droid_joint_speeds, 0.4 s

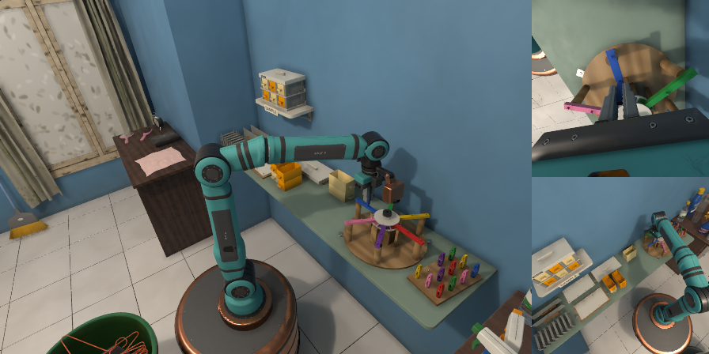R joints -17 -4 101 0 83 70, 591 159 991, 0 -1 -100, 80 61 -1, 9. Base. Camera 455 -783 1718, -22 81 -55, 98 19 -11

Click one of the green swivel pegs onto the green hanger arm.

[0.00, 0.00, 0.00, 0.00, 0.00, 0.00, 0.78, 0.000, 0.000, 0.000]
